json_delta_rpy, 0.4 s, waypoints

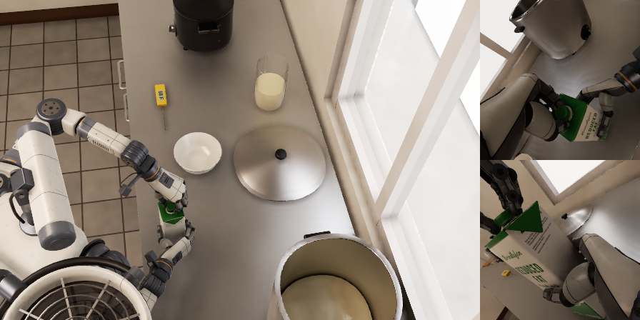R 381 -97 110, 60 76 -25, 79 -61 5, 62, tips 18 9 125, 21 86 125, 4 86 125, -13 86 122, -27 86 109. L 377 -104 236, 0 0 -100, -24 97 0, 18, tips 13 -28 124, 16 -63 126, 2 -60 125, -12 -54 122, -28 -57 110. Camera -271 -727 1764, 49 30 -82, 57 -82 4

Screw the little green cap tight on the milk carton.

{"right": {"position": {"x": 0.3, "y": -0.7, "z": -0.3}, "rotation": {"roll": -0.1, "pitch": 0.1, "yaw": 0.1}, "grip": 0.48, "thumb": {"thumb_x": -0.9, "thumb_y": 48.0, "thumb_z": -14.0}, "index": {"index_x": -0.4, "index_y": -27.9, "index_z": -4.0}, "middle": {"middle_x": -0.5, "middle_y": -16.4, "middle_z": -3.2}, "ring": {"ring_x": -0.2, "ring_y": -4.2, "ring_z": -0.2}, "little": {"little_x": 0.4, "little_y": -1.6, "little_z": 0.3}}, "left": {"position": {"x": -0.3, "y": 1.8, "z": -2.0}, "rotation": {"roll": 0.4, "pitch": 0.6, "yaw": -16.2}, "grip": 0.03, "thumb": {"thumb_x": 1.6, "thumb_y": -37.2, "thumb_z": -16.9}, "index": {"index_x": 3.7, "index_y": 27.0, "index_z": -12.0}, "middle": {"middle_x": 2.0, "middle_y": 13.4, "middle_z": -6.0}, "ring": {"ring_x": 0.0, "ring_y": 0.2, "ring_z": -0.5}, "little": {"little_x": 0.1, "little_y": 0.0, "little_z": 0.0}}}
